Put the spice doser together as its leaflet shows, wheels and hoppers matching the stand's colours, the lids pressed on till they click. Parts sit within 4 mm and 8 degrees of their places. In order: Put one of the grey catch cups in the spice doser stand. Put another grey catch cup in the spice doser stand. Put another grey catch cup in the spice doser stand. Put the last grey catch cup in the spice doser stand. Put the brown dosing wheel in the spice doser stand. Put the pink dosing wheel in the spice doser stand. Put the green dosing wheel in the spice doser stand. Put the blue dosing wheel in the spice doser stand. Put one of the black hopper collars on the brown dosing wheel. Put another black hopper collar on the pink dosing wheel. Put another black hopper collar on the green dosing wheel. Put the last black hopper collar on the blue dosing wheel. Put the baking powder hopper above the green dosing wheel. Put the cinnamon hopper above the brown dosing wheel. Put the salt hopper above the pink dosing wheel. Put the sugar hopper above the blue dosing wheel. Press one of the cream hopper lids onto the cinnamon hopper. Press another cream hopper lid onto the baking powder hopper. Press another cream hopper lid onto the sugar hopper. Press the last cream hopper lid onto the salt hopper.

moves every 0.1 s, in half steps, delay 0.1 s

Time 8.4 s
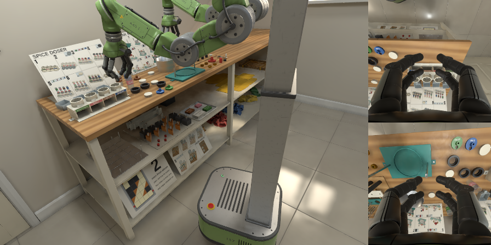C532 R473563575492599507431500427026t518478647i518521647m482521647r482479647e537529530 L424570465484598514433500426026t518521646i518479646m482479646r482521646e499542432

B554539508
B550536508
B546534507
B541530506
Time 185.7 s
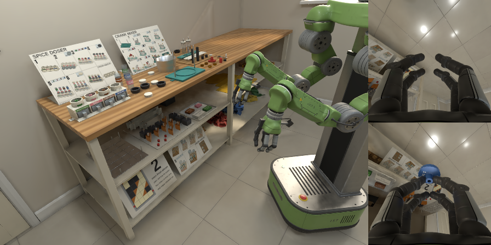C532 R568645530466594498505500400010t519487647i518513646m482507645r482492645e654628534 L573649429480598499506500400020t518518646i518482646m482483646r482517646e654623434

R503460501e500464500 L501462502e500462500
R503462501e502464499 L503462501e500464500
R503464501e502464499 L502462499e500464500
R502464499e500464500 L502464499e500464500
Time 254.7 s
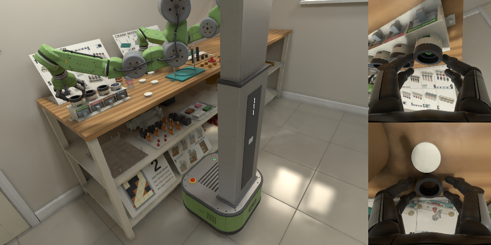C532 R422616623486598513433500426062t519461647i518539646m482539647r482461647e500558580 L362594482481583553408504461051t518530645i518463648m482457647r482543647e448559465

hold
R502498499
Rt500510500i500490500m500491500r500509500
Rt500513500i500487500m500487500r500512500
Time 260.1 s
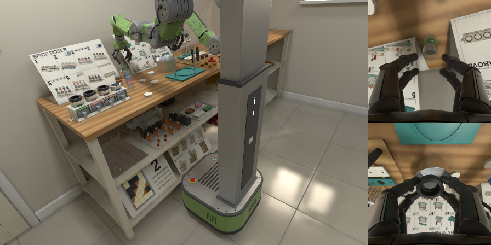C532 R479579619468590528434500425040t518473646i518529648m482530647r482472647e545569561 L390591612481594528416500445047t519532647i518469647m482469647r482531647e449538533

hold
hold
L500498496
R500500496 L497498495
hold
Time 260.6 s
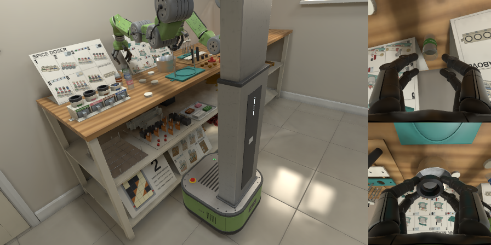C532 R479579619468590528434500425040t518473646i518529648m482530647r482472648e545569561 L390591612481594528416500445047t519532647i518469647m482469647r482531647e449538533

L500498496
hold
hold
L504518500
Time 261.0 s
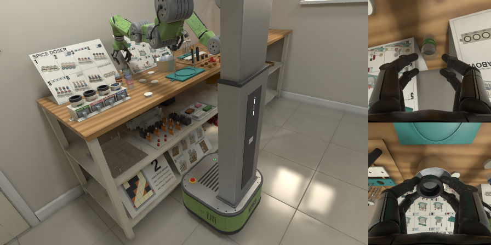C532 R479579619468590528434500425040t518473646i518529648m482530647r482472647e545569561 L389591611481594528416500445047t519532647i518469647m482469647r482531647e449538532

L505540501502500499500
L504554500
L502552499
L501542497
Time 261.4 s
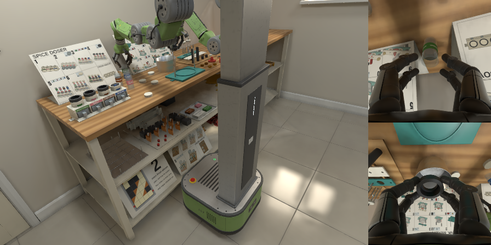C532 R479579619468590528434500425040t518473646i518529648m482530647r482472647e545569561 L390598612482594529416500445047t519532647i518469647m482469647r482531647e449541532

L501530497
L501514497
hold
hold
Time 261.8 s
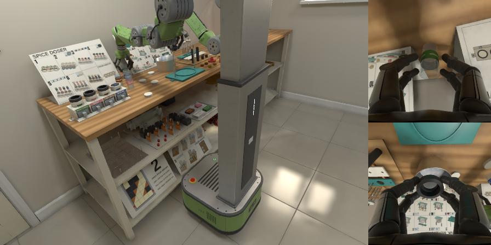C532 R479579619468590528434500425040t518473646i518529648m482530647r482472647e545569561 L390605612482594529416501445047t519532647i518469647m482469647r482531647e449543532

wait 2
Lt500485499i500511500m500511500r500489500
hold
Lt500487500i500511500m500511500r500489500
Li500508500m500508500r500492500
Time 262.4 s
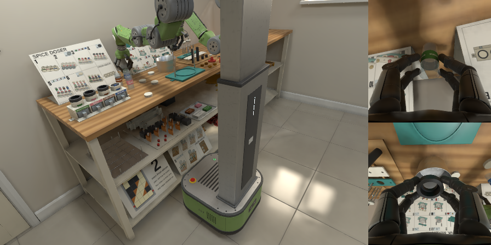C532 R479579619468590528434500425040t518473646i518529648m482530647r482472647e545569561 L390605612482594529416500445029t519521646i518476647m482476647r482524647e449543532

Lt499496500i500510499m500509500
Lt499494499i500513498m500512499r500496500
Lt499492498i500514497m500513498r500493499
Lt499489496i500516495m500516495r500490497
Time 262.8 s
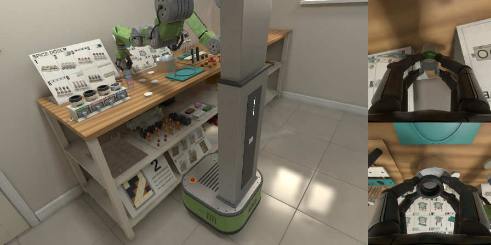C532 R479579619468590528434500425040t518473646i518529648m482530647r482472648e545569561 L390605612482594529416500445022t518519648i518481648m482481648r482520648e449543532

Lt499487495i500516494r500486495
Lt499485493i500515494m500513495r500485494
hold
hold
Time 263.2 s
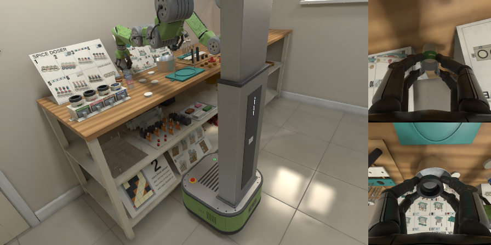C532 R479579619468590528434500425040t518473646i518529648m482530647r482472647e545569561 L390605612482594529416500445020t518518647i518482648m482482648r482519647e449543532

R501500497500502500500 L502480496
R501502497500506500500 L503456493
R501504497501508502500 L503428482501500502500
R502504496501510502500 L506414464504500502500
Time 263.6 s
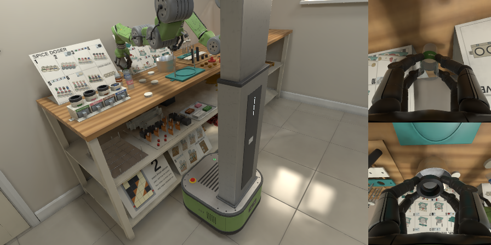C532 R479579619469590529433500426040t518473646i518529648m482530647r482472647e545569561 L390601612482594529416500445020t518517646i518481648m482480648r482518647e449543532

R502504496501514502500 L510410436507502503500
R502504496500516500500 L515414412508502505500
R501504497500516500500 L517428392510504506500
R500504496500514500500 L518442382511504507500
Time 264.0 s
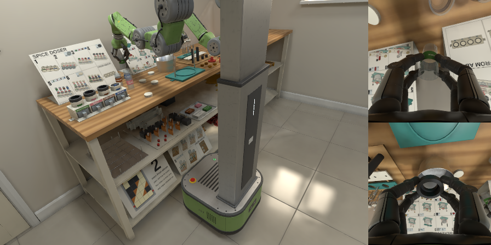C532 R479580619471590532426500432040t518473646i518529648m482530647r482472647e545570560 L392584601479592533416500446020t518517646i518481648m482480648r482518647e453546522

R501504497501514502500 L518458375513506506500e539548409
R501504497501516502500e500500496 L517466373514506508500e539550409
R501506497501516502500 L519472372514506508500
R501506497501516502500 L518474375514504508500
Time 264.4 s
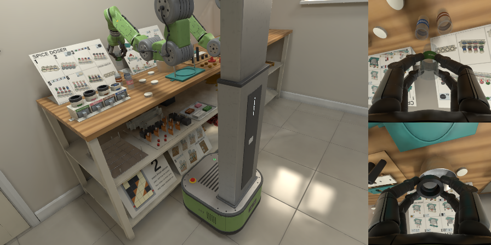C532 R479582619474590535420500441040t518473646i518529648m482530647r482472647e545571559 L395574576475587543414500449020t518517646i518481648m482480648r482518647e462556503

R502506499501514502500 L518486386512504504500
R500504500500512500500 L514496403509504504500
R500504500500508500500 L510508431
R500504500500506500500 L507516456
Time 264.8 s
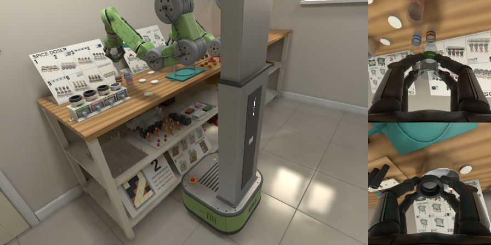C532 R479583619477590538414499449040t518473646i518529648m482530647r482472647e544572559 L398571554471581552413500451020t518517646i518481648m482480648r482518647e471562488

L506514478500500500500
hold
hold
hold
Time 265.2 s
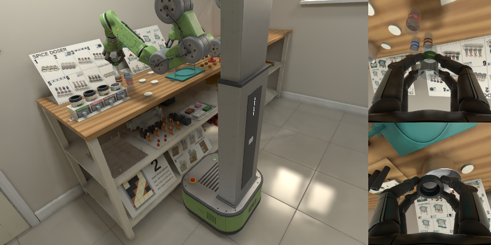C532 R479583619478590538413499451040t518473646i518529648m482530647r482472647e544572559 L399573548471580552413500451020t518517646i518481648m482480648r482518647e475564484

hold
hold
L503500501
hold
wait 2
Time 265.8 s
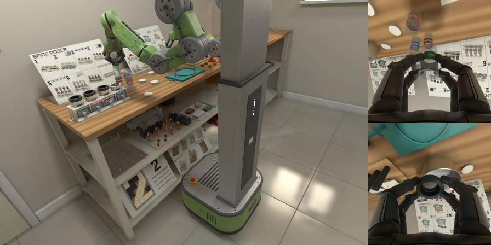C532 R479583619478590538413499451040t518473646i518529648m482530647r482472647e544572559 L399573548471580552413500451020t518517646i518481648m482480648r482518647e475564485

R502496499 L502494499
R502484499e500486500 L502484499e498486501
R502468499e500470500 L502468499e498470501
R503454498e498456501 L502452499e498458501
R503446498e497452502 L503444498e495452503
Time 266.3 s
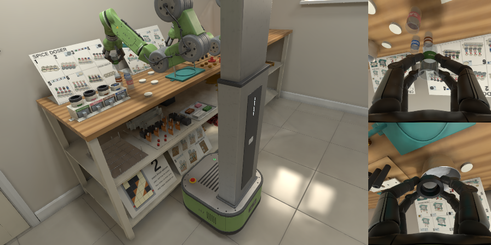C532 R479580619478590538413499451040t518473646i518529648m482530647r482472647e544569559 L399570548471580552413500451020t518517646i518481648m482480648r482518647e474562485

R502444499e497450502 L502444499e497450502
R502448499e498450501 L502448499e498450501
R502452499e500452500 L502452499e500452500
R502454499e500454500 L502452499e500454500
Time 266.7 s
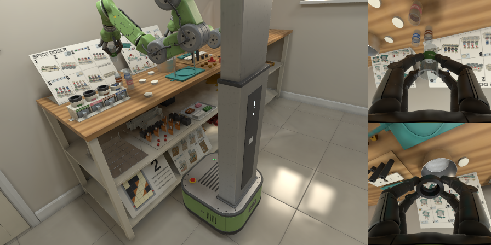C532 R479569619478590538413499451040t518473646i518529648m482530647r482472647e544559559 L399559548471580552413500451020t518517646i518481648m482480648r482518647e474551485

R502454499e500456500 L502454499e500454500
R502454499e500456500 L502454499e500456500
R502456499e500456500 L503456498e500456500
R502464499e502462499 L503464498e502460499
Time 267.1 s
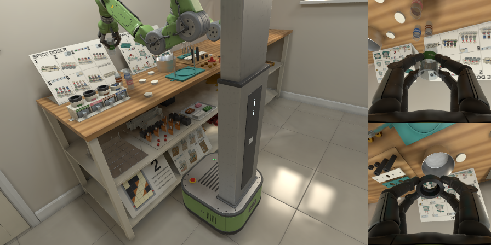C532 R479560619478590538413499451040t518473646i518529648m482530647r482472647e544549559 L399550548471580552413500451020t518517646i518481648m482480648r482518647e474542485

R503480498e503476498 L502480499e503474498
hold
hold
hold
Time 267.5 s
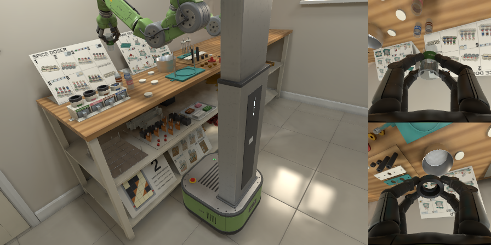C532 R479556619478590538413499451040t518473646i518529648m482530647r482472647e544544559 L399545548471580552413500451020t518517646i518481648m482480648r482518647e475536485

hold
R502498499
B500503505
B499512518
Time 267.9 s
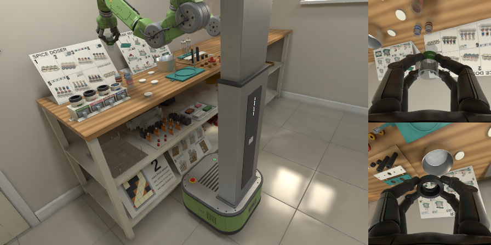C532 R479556619478590538413499451040t518473646i518529648m482530647r482472647e544544559 L399545548471580552413500451020t518517646i518481648m482480648r482518647e475537485

B498523536
B496533553
B495540564
B494544569
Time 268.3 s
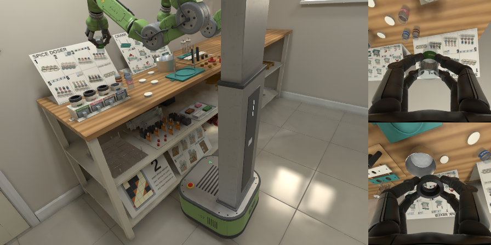C532 R461556604473590535419499442040t518473646i518529648m482530647r482472647e534544552 L390545525465581548419500442020t518517646i518481648m482480648r482518647e471536472

B495544568
B495539561
B496530549
B498519532
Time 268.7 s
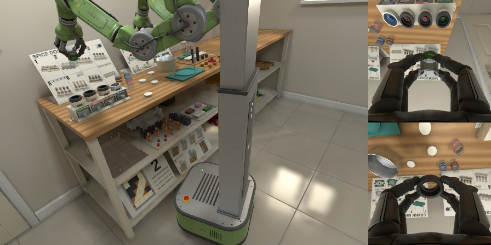C532 R432555570468590531431500428040t518473646i518529648m482530647r482472647e515544535 L377546479458580542431501428020t518517646i518481648m482480648r482518647e468536445

hold
hold
hold
hold
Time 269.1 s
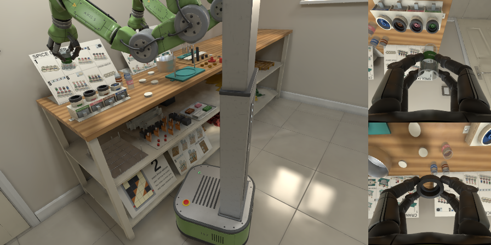C532 R429556565467590529433499425040t518473646i518529648m482530647r482472647e510544530 L377545473456580540433500425020t518517646i518481648m482480648r482518647e469536437

hold
hold
hold
hold
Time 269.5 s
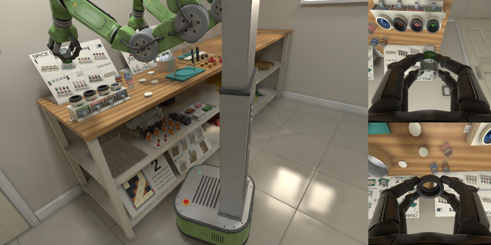C532 R429555565467590529434499425040t518473646i518529648m482530647r482472647e510544530 L377545472456580540433500425020t518517646i518481648m482480648r482518647e469536437

hold
hold
R502500499
R492506484
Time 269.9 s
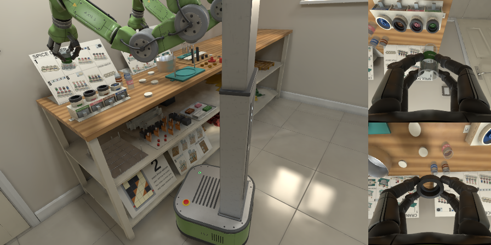C532 R429556565467590529433499425040t518473646i518529648m482530647r482472647e510544530 L377545472456580540433500425020t518517646i518481648m482480648r482518647e468536437

R482514466
R469526444
R459534427
R450542413
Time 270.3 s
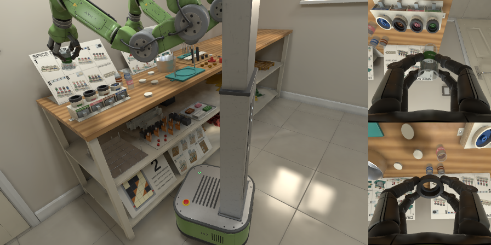C532 R424560557467590529433500425040t518473646i518529648m482530647r482472647e509545529 L377545472456580540433500425020t518517646i518481648m482480648r482518647e468536437

R445546407
R442550404
R444552406
R447560408497498502500
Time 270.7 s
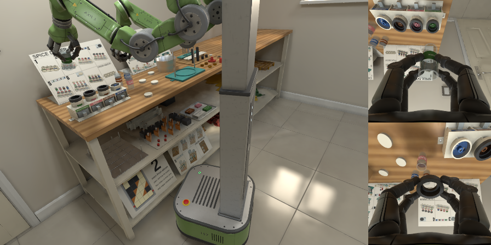C532 R412570538467590530433500426040t518473646i518529648m482530647r482472647e502548524 L376545472456580540433500425020t518517646i518481648m482480648r482518647e468536437

R450568413
R462572432
R474570453
R487560475
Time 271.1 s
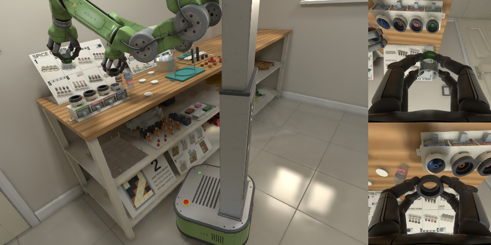C532 R403584523467590529433500425040t518473646i518529648m482530647r482472647e496551519 L376545472456580540433500425020t518517646i518481648m482480648r482518647e469536437

R497546490
R502526499
hold
hold
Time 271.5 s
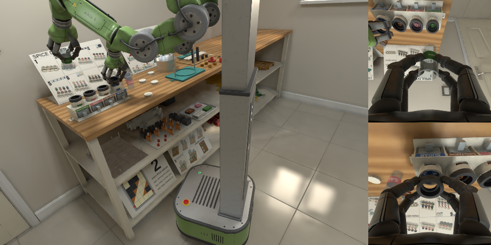C532 R401592520467590528434499425040t518473646i518529648m482530647r482472647e496553518 L377545472456580540433500425020t518517646i518481648m482480648r482518647e469536437

hold
hold
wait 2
R504498502
hold
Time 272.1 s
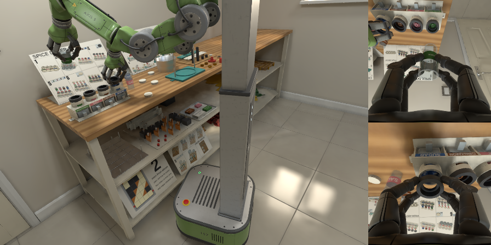C532 R401592520466590528434499425040t518473646i518529648m482530647r482472647e496554518 L376545472456580540433501425020t518517646i518481648m482480648r482518647e469536437

hold
hold
R502502496
R501504495
R501508495
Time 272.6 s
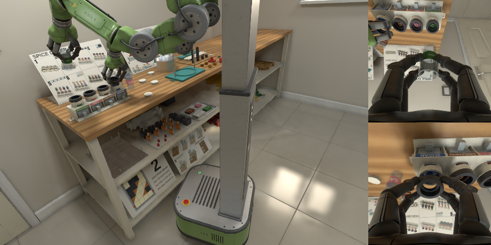C532 R401592520466590528434499425040t518473646i518529648m482530647r482472647e496554518 L377545472456580540433500425020t518517646i518481648m482480648r482518647e469536437

R503510498
R507508496
R510502494499500498500
R507500496491500489500
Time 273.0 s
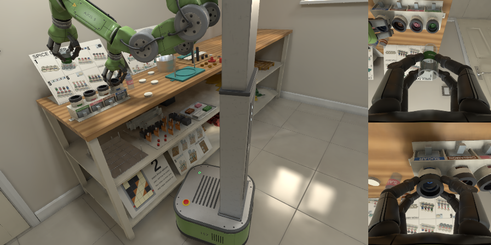C532 R402594519466590528434499425040t518473646i518529648m482530647r482472647e496554518 L376545472456580540433500425020t518517646i518481648m482480648r482518647e469536437

R501502502482500481500
R497506507475500473500
R497506507475500473500
R498508504484500481500
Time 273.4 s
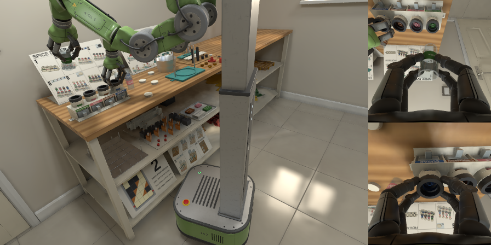C532 R401595519479596517434499425040t518474646i518529648m482530647r482472647e491551519 L376545472456580540433500425020t518517646i518481648m482480648r482518647e469536437

R499508503t500500501i500496498m500495499r500502499
R502506503t500500502i500493497m500492498r500504498
R502502503t500501502i500491497m500488497r500505497
Rt500503502i500488497m500485497r500508497
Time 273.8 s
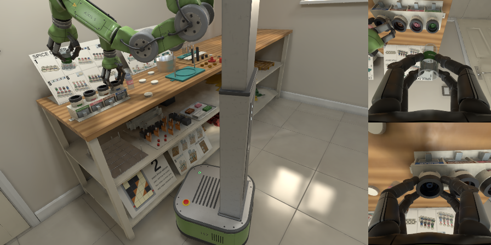C532 R401596520485598512434499425042t519472647i518529647m482530647r482471647e486549521 L377545472456580540433500425020t518517646i518481648m482480648r482518647e469536437

Rt500506500i500486496m500483496r500511496
Rt500506499i500489497m500488497r500510498
Rt500502499i500497499m500497499r500504499
Rt500500499i500502500m500502500r500500501
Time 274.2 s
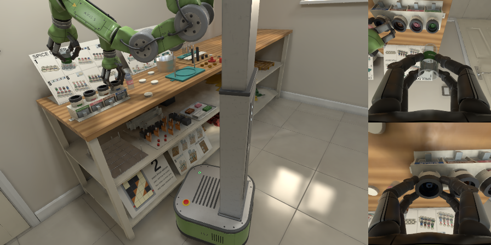C532 R401597520485598512433499425041t519471649i518528646m482528647r482470646e486549521 L376545472456580540433501425020t518517646i518481648m482480648r482518647e469536437

Rt500499499i500502500m500502500r500499500
Rt500498500i500502500m500502500r500498500
Rt500497500i500503500m500502500r500497500
Rt500493500i500506500m500506500r500494500
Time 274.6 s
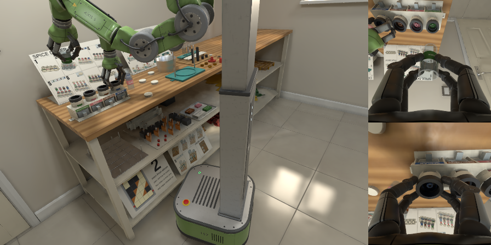C532 R401597520485598512433499425046t519469648i518531646m482531647r482468647e486549521 L377545472456580540433500425020t518517646i518481648m482480648r482518647e469536437

Rt499494499i500508500m500507500
Rt499497499i500506500m500504500r500498500
Rm500501500
R502494499m500499500 L503500501
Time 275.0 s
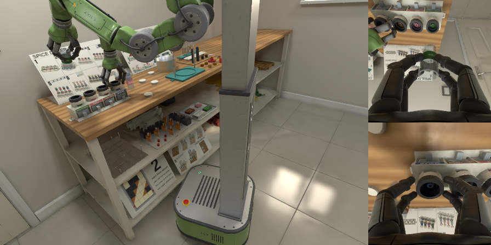C532 R401597520485598512434499425057t518463647i518536646m482536647r482464647e486549521 L377545472456580540433500425020t518517646i518481648m482480648r482518647e469536437

R500478500i500502501 L498506501
R500458504500498500500t500501500i500500501 L495514503
R497440525499488498500i500498500 L492526507
R494432548498476497500i500497500 L491534508502500499500
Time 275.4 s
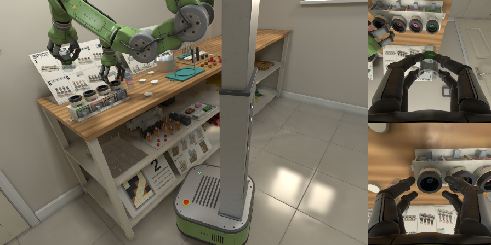C532 R401591520485598512435499424058t518464647i518538647m482536647r482464647e485548521 L375548473456580540433501425020t518517646i518481648m482480648r482518647e468537437

R487440575497454495500 L487540510
R483460592495436491500 L486544511501500497500
R482478595496426489500 L484548512501502497500
R482486590498424489500 L485548509
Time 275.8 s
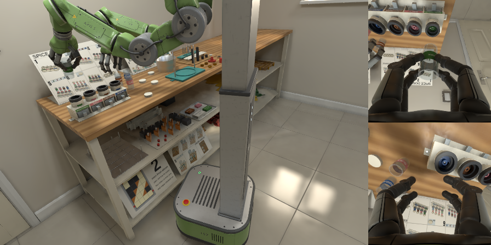C532 R397581536486599504465499406055t518464647i518536647m482536647r482464647e481542527 L372556474458581541433502426020t518517646i518481648m482480648r482518647e467540437

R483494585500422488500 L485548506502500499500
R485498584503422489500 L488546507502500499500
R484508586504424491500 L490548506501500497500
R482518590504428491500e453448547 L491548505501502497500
